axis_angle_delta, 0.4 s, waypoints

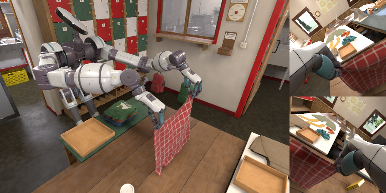R 1040 -164 398, 15 -1 -99, 99 -1 15, 0, tips 19 51 153, 30 62 155, 6 62 154. L 1039 207 400, 15 0 -99, -99 -1 -15, 0, tips 21 -47 154, 30 -64 155, 6 -60 154. Base. Camera 1380 -660 902, -56 66 -51, 76 65 2

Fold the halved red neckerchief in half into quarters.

right position: -4.4 0.0 -4.0; rotation: 0.26 0.96 0.06 1.2; thumb: 0.4 1.7 -0.6; index: 0.0 -1.2 -0.5; middle: 0.0 -0.5 -0.2
left position: -4.4 0.1 -4.1; rotation: -0.08 0.94 -0.34 1.3; thumb: 0.2 -1.8 -0.6; index: -0.1 1.3 -0.5; middle: 0.0 0.4 -0.2
base: 0.0 0.0 0.0
